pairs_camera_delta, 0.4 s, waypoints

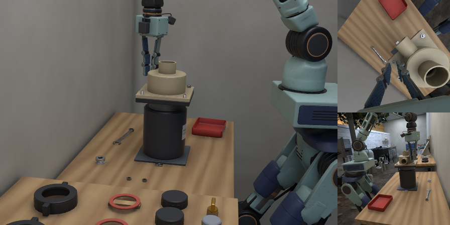R -63 -145 1517, -4 96 28, 80 21 -57, 20. Camera 571, 4 -96 -28

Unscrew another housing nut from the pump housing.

position x=-2 y=+29 z=+9 rotation rx=-0.1 ry=+1.2 rz=+0.3
